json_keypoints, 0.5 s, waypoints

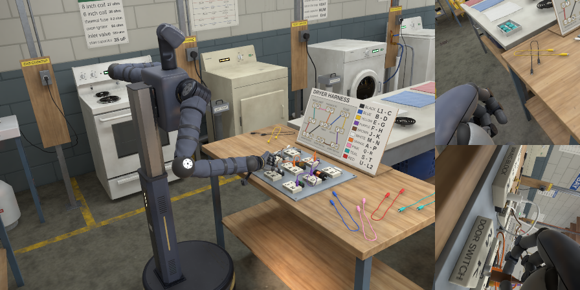R 396 -366 54, 84 -28 -46, 34 94 6, 1, tips 18 34 106, 21 56 108, 7 45 62, -11 43 55, -22 42 51. L 319 432 271, -6 -33 -94, -99 17 0, 13, tips 17 -27 106, 18 -67 108, 6 -44 74, -10 -40 66, -21 -39 60. Base. Camera -594 -1679 865, 42 82 -38, 87 -49 -8
{"right": {"points": [294.6, -332.2, 108.5, 392.3, -375.8, 53.1, 399.6, -356.0, 54.4], "thumb": [18.1, 34.3, 106.5], "index": [21.5, 55.6, 108.2], "middle": [6.7, 45.2, 62.3], "ring": [-10.6, 43.2, 55.4], "little": [-22.0, 41.7, 50.8]}, "left": {"points": [326.4, 471.9, 384.1, 303.0, 434.7, 271.2, 336.0, 429.1, 271.2], "thumb": [17.2, -26.8, 106.4], "index": [17.6, -66.8, 108.0], "middle": [6.3, -43.6, 74.5], "ring": [-10.1, -39.7, 65.8], "little": [-21.5, -39.1, 59.7]}, "base": [0.0, 0.0, 0.000]}

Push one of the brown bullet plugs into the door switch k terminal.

{"right": {"points": [295.6, -332.6, 101.5, 393.3, -375.9, 46.1, 400.3, -357.0, 47.4], "thumb": [19.6, 44.9, 100.8], "index": [20.7, 45.2, 101.6], "middle": [6.7, 45.2, 62.4], "ring": [-10.8, 43.4, 55.1], "little": [-21.9, 42.1, 50.4]}, "left": {"points": [326.5, 471.9, 384.1, 303.1, 434.7, 271.2, 336.0, 429.1, 271.1], "thumb": [17.2, -26.6, 106.2], "index": [17.6, -67.0, 108.0], "middle": [6.3, -43.7, 74.2], "ring": [-10.2, -39.8, 64.9], "little": [-20.7, -39.1, 59.3]}}
